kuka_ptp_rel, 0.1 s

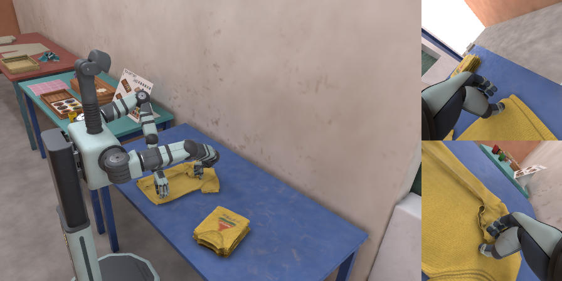R joints 94 8 38 58 3 -44 -91, 552 -25 20, -11 1 -99, 3 100 0, 28, tips 12 19 104, 18 59 105, 4 60 105, -11 60 102. L joints 107 6 47 121 5 10 -75, 286 -92 56, -12 -8 -99, -4 100 -7, 26, tips 12 -20 104, 18 -58 105, 4 -58 105, -11 -59 102. Torso joints 734. Base. Camera -253 -1327 1151, 48 71 -51, 83 -55 2

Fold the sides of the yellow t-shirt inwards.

R: GRIP(25.1)
R: SET_thumb({thumb_x -0.1, thumb_y 2.2, thumb_z 0.0})
R: SET_index({index_x 0.0, index_y -3.5, index_z 0.7})
R: SET_middle({middle_x 0.0, middle_y -2.1, middle_z 0.0})
R: SET_ring({ring_x 0.0, ring_y -4.2, ring_z 0.0})
L: GRIP(25.7)
